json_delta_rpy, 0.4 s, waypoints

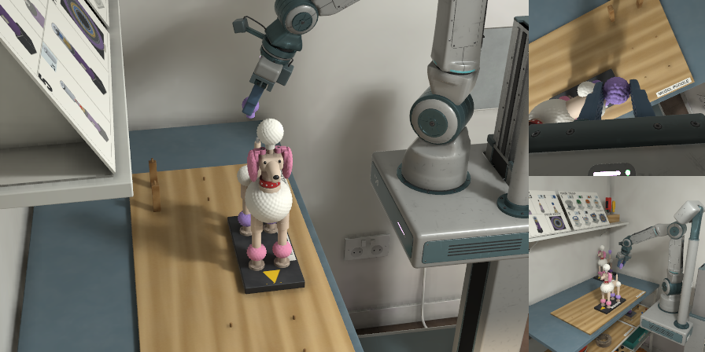R 478 12 298, 37 -14 -92, -34 -94 0, 33. Camera 680 1471 1037, -13 -84 -53, -99 15 0

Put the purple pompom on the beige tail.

{"arm": {"position": {"x": -27.8, "y": 56.7, "z": 25.7}, "rotation": {"roll": 0.0, "pitch": -0.1, "yaw": 3.5}, "grip": 0.22}}
